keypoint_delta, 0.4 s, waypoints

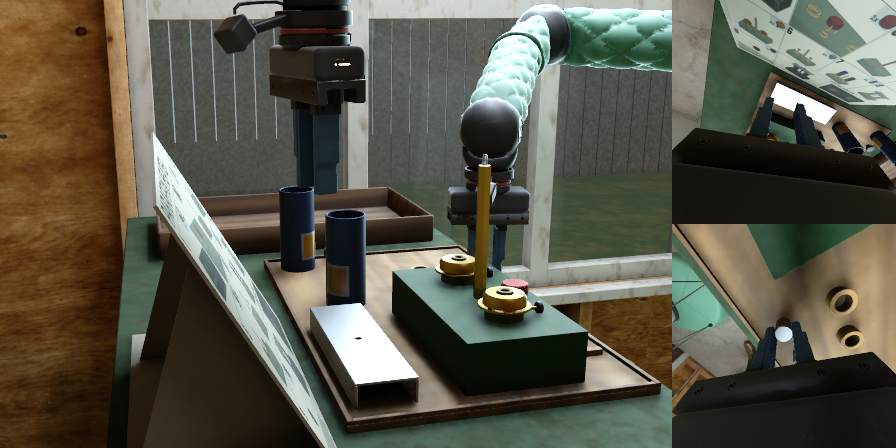R 219 349 1102, 0 100 0, -100 0 1, 23. L -19 137 721, 0 100 0, -44 0 90, 29. Camera 388, 0 24 97, 100 1 0

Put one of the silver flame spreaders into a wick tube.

R494449484493501498504500502 L500500500
